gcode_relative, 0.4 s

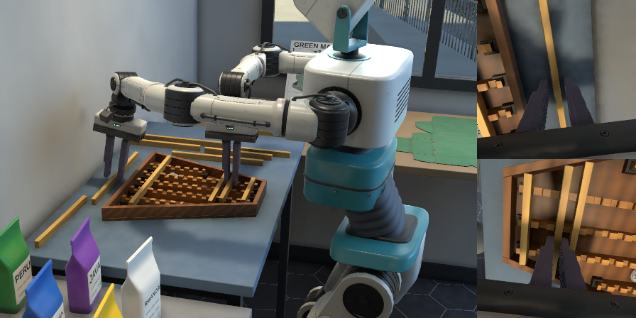R 333 78 897, 0 0 -100, 98 19 0, 10. L 651 142 878, 17 3 -99, 97 19 17, 26. Base. Camera -285 1523 1617, 35 -85 -39, -92 -39 2

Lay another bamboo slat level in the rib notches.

T1 G91 G1 X0.3 Y0.4 Z-5.6 A0.0 B0.0 C0.0 S0.0
T2 G91 G1 X0.9 Y0.1 Z-6.7
